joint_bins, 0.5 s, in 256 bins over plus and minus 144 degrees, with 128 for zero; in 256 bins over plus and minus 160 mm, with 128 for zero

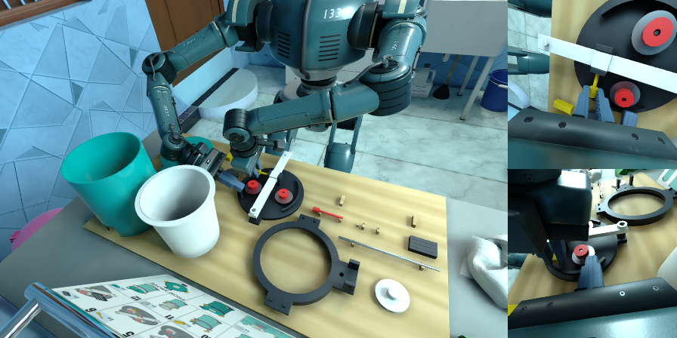R joints 68 45 -92 87 -40 47 -87, 468 -72 45, -6 86 -50, 100 8 1, 0. L joints 89 2 -105 76 -70 80 161, 399 -53 48, -30 -1 -95, 95 1 -30, 12. Torso joints 359. Base. Camera 874 213 583, -62 -36 -70, -42 90 -9

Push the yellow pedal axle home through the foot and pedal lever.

128 128 128 128 128 128 128 1 128 130 128 130 128 128 128 0 128 128 128 128
